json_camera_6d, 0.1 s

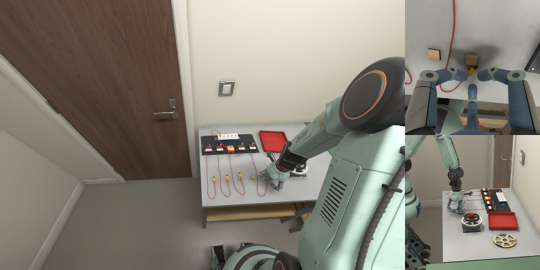R 343 236 690, 0 68 74, 95 24 -22, 21, tips 0 -18 133, 16 9 133, -16 9 132. Base. Camera 688, 0 -68 -74
{"arm": {"position": [0.343, 0.236, 0.690], "rotation": [0.323, -0.697, 0.640, 0.946, 0.238, -0.218], "gripper": 0.021, "thumb": [0.000, -0.018, 0.133], "index": [0.016, 0.009, 0.133], "middle": [-0.016, 0.009, 0.132]}, "base": [0.000, 0.000, 0.000]}

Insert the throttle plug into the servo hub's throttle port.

{"arm": {"position": [0.343, 0.245, 0.700], "rotation": [0.323, -0.698, 0.639, 0.946, 0.238, -0.218], "gripper": 0.021, "thumb": [0.000, -0.018, 0.133], "index": [0.016, 0.009, 0.133], "middle": [-0.016, 0.009, 0.133]}, "base": [0.000, 0.000, 0.000]}
